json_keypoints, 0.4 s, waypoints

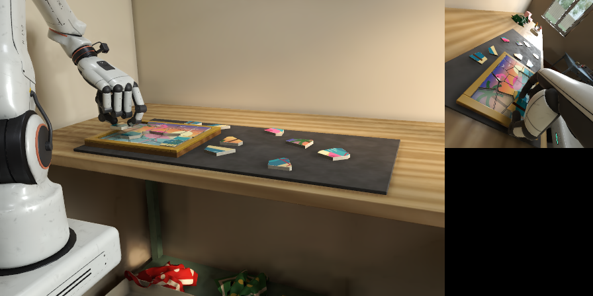R 515 116 42, 0 -2 -100, -10 -99 2, 23, tips 24 35 155, 24 96 157, 9 64 89, -15 61 80, -32 59 73. Camera -384 -570 309, 88 38 -29, 39 -92 -3
{"arm": {"points": [514.5, 118.2, 162.4, 517.2, 137.5, 42.0, 512.7, 94.4, 42.8], "thumb": [23.9, 35.5, 155.2], "index": [23.8, 96.2, 156.7], "middle": [9.1, 64.0, 89.2], "ring": [-14.7, 60.6, 79.9], "little": [-31.5, 59.4, 72.6]}}

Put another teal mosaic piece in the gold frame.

{"arm": {"points": [516.5, 124.8, 159.3, 518.5, 139.0, 39.4, 515.4, 111.4, 39.3], "thumb": [24.5, 45.4, 152.2], "index": [25.1, 87.2, 153.4], "middle": [9.1, 64.0, 89.1], "ring": [-15.0, 61.0, 79.7], "little": [-31.0, 59.3, 72.5]}}
